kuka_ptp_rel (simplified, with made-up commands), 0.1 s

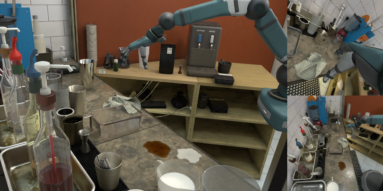R joints -4 33 77 30 0, 720 68 1103, 7 0 -100, 99 8 7, 89, tips 15 -4 125, 21 99 126, 4 101 125. Torso joints 622. Camera 501 1145 1445, 14 -90 -41, -98 -18 5

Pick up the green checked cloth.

PTP_REL {A1 -0.54, A2 1.44, A3 0.58, A4 -2.66, A5 0.00}
GRIP(78.9)
SET_thumb({thumb_x -0.1, thumb_y 13.3, thumb_z 1.9})
SET_index({index_x 0.0, index_y -8.7, index_z 0.4})
SET_middle({middle_x 0.0, middle_y -5.1, middle_z 0.0})
